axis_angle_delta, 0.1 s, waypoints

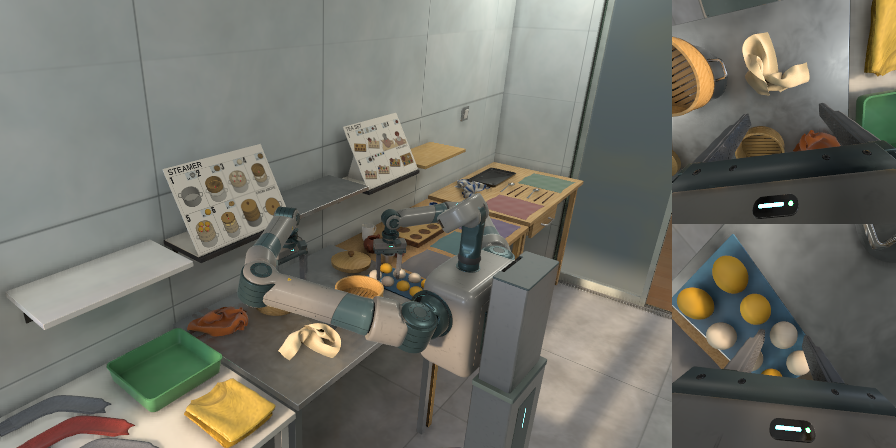R 564 -326 44, 0 0 -100, 68 73 0, 70. L 595 208 206, 0 0 -100, 0 100 0, 128. Base. Camera -549 1257 1126, 61 -68 -40, -74 -67 1

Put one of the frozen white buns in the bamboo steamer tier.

right position: 0.0 0.0 -2.4; rotation: -0.36 -0.93 0.01 0.2
left position: 0.0 0.1 0.0
base: 0.0 0.0 0.0
